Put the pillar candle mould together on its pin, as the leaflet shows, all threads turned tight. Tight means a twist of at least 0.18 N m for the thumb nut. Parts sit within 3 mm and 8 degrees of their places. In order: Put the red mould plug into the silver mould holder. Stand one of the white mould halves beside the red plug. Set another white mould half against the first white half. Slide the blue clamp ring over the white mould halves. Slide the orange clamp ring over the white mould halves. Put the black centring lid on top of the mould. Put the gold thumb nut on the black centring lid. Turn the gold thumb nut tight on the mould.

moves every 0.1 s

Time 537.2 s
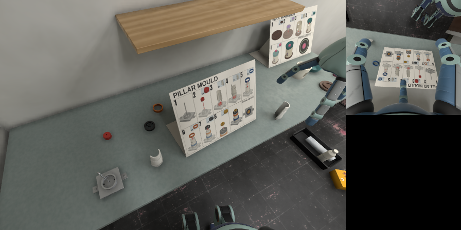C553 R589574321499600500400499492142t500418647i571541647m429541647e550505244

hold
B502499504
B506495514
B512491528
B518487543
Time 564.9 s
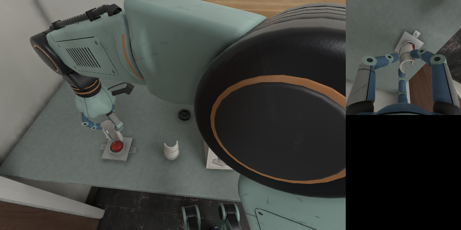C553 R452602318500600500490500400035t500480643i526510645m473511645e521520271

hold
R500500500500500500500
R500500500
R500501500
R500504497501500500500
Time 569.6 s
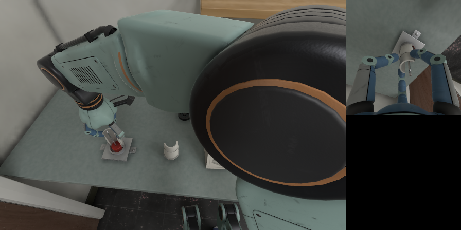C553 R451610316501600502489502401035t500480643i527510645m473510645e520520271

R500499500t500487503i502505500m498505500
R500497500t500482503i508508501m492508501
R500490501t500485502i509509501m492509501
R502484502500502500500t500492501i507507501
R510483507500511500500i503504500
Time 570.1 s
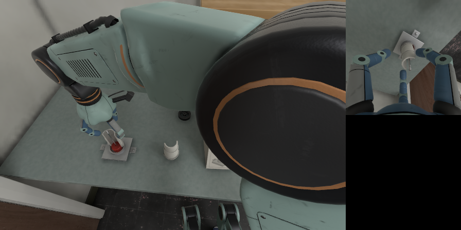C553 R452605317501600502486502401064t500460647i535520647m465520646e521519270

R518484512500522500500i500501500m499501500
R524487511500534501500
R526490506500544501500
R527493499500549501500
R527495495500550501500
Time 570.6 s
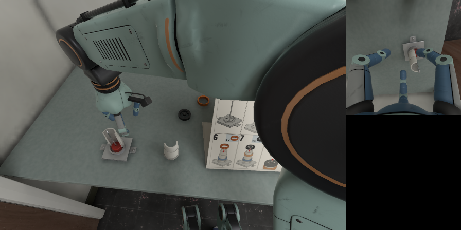C553 R466599320500600502423502437064t500460647i535520646m465520646e530515268

R527497493500549501500
R526499491500548501500
R525501489499549501500
R525501487499550501500
R525502487499549501500
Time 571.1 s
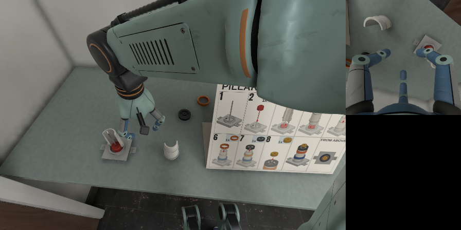C553 R479599314500600501403500523064t500460647i535520646m465520646e541510261

R524502486500549501500
R523503486499549500500
R523503486499549500500
R525504485499550500500
R525504484500546501500
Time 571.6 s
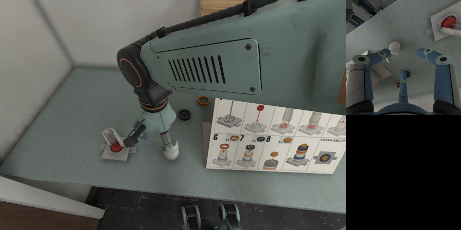C553 R493601306500600500460500592064t500460647i535520646m465520646e551507252

R524503485500533500500
R522502487499520500500
R514502492499509500500
R506501497
R501500500
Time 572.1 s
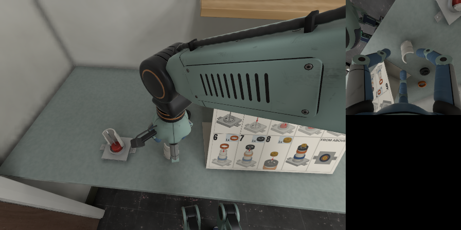C553 R500602302500600500485500599064t500460647i535520646m465520646e557505246

hold
hold
R501508500500498500500
R502517500500497500500
R502521500500497500500
R501521500
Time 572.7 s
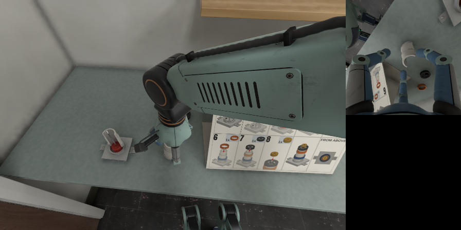C553 R501608302500600500481500598064t500460647i535520646m465520646e555506247

R500514500
R500507500
R500502500
hold
hold
R500501500t500506500i495497500m505497500
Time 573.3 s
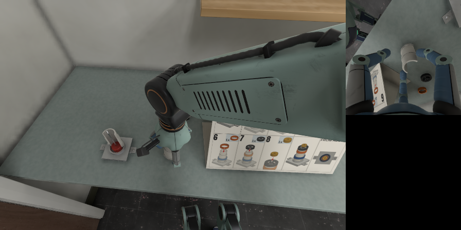C553 R501612302500600500481500598064t500460647i535520646m465520646e554506249

Rt500512500i490494500m510494500
R500501499t500512500i490494500m510494500
Rt500512500i490494500m510494500
Rt500505500i500501500m500501500
Rt500501499i498500499m502500499
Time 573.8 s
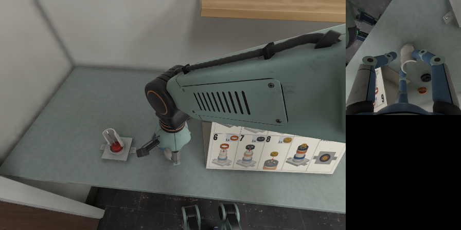C553 R501613301500600500481500598041t500476647i527514647m472514647e554506249

Rt500502499i493498498m507498498
R499499500t500506497i488494496m512494496
R497494500t500509496i484492494m516492494
R493488500t500507497i484493494
R481486497500502500500
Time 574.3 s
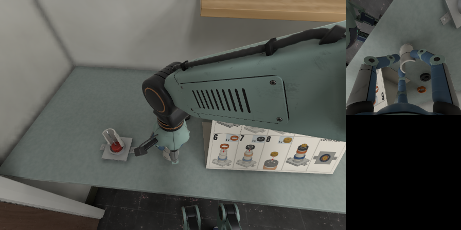C553 R500610301500600500481500598032t500483643i526510646m473510646e554506249

R467487494500504500500
R456489493500506500500i485497495
R449490492500508500500
R446492491500510501500
R445495493500510501500
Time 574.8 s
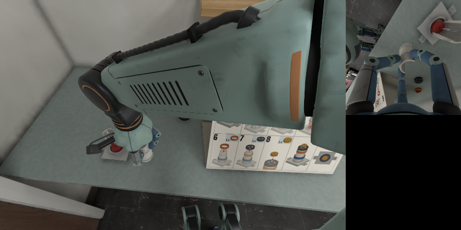C553 R476604297501600501494499600031t500485642i526509646m473510646e544508256

R446496498500509501500
R448497504500509501500
R458498512500508501500
R471500517500505501500
R485500517
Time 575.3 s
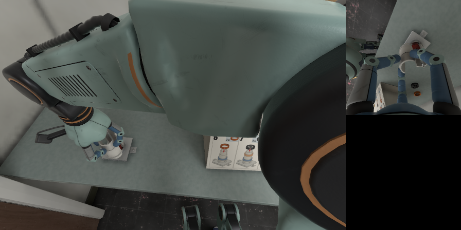C553 R452602301501600500508500600031t500485642i526509646m473510646e526515264

R495500514500501501500
R500500509
hold
R500500501
hold
hold
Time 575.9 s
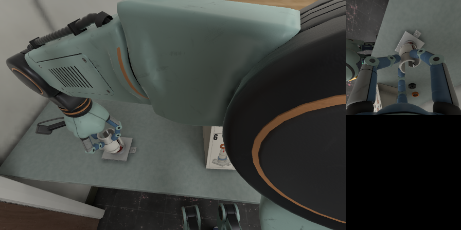C553 R451602305500600500509500600031t500485642i526509646m473510646e524516266

hold
R500502504
R500505508500501499500
R500509509499502499500
R500511506
R500509503500501500500
